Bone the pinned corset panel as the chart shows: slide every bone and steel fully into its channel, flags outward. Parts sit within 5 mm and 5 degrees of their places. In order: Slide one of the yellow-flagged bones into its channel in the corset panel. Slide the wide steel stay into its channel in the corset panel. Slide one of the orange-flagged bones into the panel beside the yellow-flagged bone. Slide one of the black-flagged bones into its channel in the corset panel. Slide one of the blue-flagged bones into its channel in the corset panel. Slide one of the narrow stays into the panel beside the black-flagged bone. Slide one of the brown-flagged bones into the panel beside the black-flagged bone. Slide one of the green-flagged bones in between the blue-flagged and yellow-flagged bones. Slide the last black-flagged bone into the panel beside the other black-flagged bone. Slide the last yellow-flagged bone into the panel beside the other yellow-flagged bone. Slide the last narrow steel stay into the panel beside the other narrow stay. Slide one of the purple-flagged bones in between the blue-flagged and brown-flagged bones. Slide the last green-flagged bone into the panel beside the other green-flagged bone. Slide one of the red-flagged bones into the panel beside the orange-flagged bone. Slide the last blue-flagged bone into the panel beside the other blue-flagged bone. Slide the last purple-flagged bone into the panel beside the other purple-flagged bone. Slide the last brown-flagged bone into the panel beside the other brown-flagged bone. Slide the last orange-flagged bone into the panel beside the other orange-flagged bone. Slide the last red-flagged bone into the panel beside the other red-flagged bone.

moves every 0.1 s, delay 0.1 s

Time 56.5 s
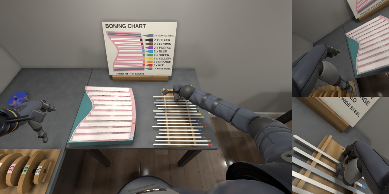C554 R545674377500600504502496600000t517537606i518557608m506543574r490541566l478539559e596605291 L414609302500600500521500402096t515512623i521394624m504394625r487393622l472396602e390615227 E487553

Rt500498499i500499499
Rt500499499i500498499m500500499r500500499l500500499
Rm500500498r500500498l501500498
R500498500t500501499i500498499m500500497r500500497
R500495500l500500498
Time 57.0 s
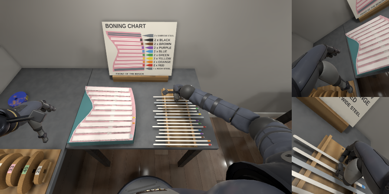C554 R545674377500600504502496600000t517537606i519555608m506543572r490541564l479539558e596605291 L414609302500600500521500402096t515512623i521394624m504394625r487393622l472396602e390615227 E487553

R498487500
R494478500t501501500m500500499l500500499
R481475499e497495509
R464479497498501501500
R454487496497502501500t500502499i500499500
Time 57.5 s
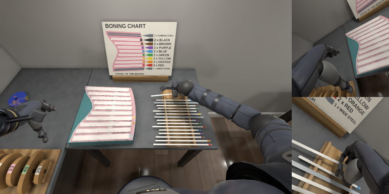C554 R539665376499600504502496600000t518537606i519554607m507544570r490541563l479540556e597603293 L414609302500600500521500402096t515512623i521394624m504394625r487393622l472396602e390615227 E487553

R452495497498502501500r500500499
R461500498498501500500
R474500498499501500500
R487500498
R496500499500500501500
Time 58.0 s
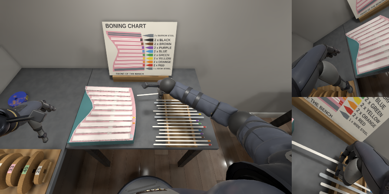C554 R519662375498600501505500600000t517537606i519554608m507544570r490540562l479540556e583608298 L414609302500600500521500402096t515512623i521394624m504394625r487393622l472396602e390615227 E487553

R500500500
hold
hold
R496501500499503501500
R489503500499507504500
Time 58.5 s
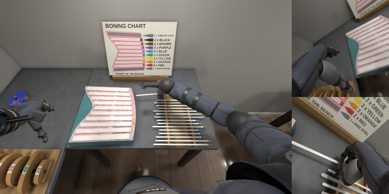C554 R519663375498600500505500600000t517537606i519554608m507544570r490540562l479540556e582608298 L414609302500600500521500402096t515512623i521394624m504394625r487393622l472396602e390615227 E487553

R485505501499507504500
R486508501499504502500e487502503
R486506501
R486503500
R480501500
